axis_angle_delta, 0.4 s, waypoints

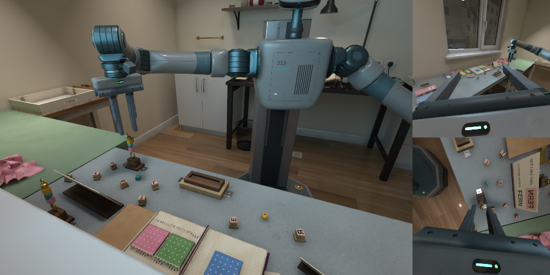R 490 -598 924, 0 0 -100, 69 -72 0, 32. L 541 299 1092, 42 -91 -7, -88 -42 22, 128. Base. Camera 1091 -286 1192, -89 -9 -44, -9 100 -3

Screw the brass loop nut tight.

right position: -0.5 0.5 3.5; rotation: 0.00 0.00 1.00 16.5
left position: 0.0 0.1 0.0
base: 0.0 0.0 0.0
